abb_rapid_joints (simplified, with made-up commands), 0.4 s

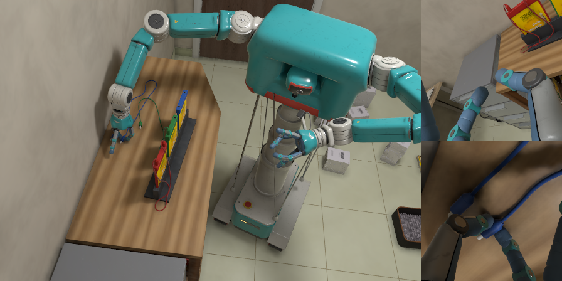R joints 69 77 -91 74 101 -58 -90, 497 -542 12, 10 -3 -99, -15 99 -4, 7, tips 0 -7 122, 93 0 112, 0 13 122, -92 0 112. L joints 102 61 -104 129 -15 -35 -149, 477 35 265, 62 -75 -21, -77 -64 0, 16, tips 0 15 123, 96 0 108, 0 -15 123, -96 0 108. Torso joints 467. Base. Camera 1236 119 1196, -58 -23 -78, -44 90 6
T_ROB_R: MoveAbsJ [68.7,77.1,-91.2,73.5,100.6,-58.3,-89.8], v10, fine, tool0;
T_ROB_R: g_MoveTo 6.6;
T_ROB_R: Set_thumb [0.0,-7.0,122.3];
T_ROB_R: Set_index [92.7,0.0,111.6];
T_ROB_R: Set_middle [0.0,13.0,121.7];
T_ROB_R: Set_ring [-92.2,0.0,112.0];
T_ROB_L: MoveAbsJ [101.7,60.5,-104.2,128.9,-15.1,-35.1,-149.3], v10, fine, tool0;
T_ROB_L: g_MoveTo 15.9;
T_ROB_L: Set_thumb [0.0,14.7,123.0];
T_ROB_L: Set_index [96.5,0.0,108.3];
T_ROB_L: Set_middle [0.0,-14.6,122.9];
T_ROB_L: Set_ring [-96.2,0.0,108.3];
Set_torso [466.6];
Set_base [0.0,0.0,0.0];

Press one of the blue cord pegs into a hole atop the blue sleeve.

T_ROB_R: MoveAbsJ [73.1,79.8,-92.5,75.8,101.7,-61.5,-89.6], v100, fine, tool0;
T_ROB_R: g_MoveTo 0.0;
T_ROB_R: Set_thumb [0.0,13.1,107.8];
T_ROB_R: Set_index [83.2,0.0,118.4];
T_ROB_R: Set_middle [0.0,-14.7,101.4];
T_ROB_R: Set_ring [-82.8,0.0,118.7];
T_ROB_L: MoveAbsJ [101.7,60.4,-104.2,128.9,-15.1,-35.1,-149.3], v10, fine, tool0;
T_ROB_L: Set_thumb [0.0,15.0,122.9];
T_ROB_L: Set_index [95.9,0.0,108.4];
T_ROB_L: Set_middle [0.0,-14.9,123.0];
T_ROB_L: Set_ring [-96.3,0.0,108.5];
Set_base [-0.1,0.0,0.0];
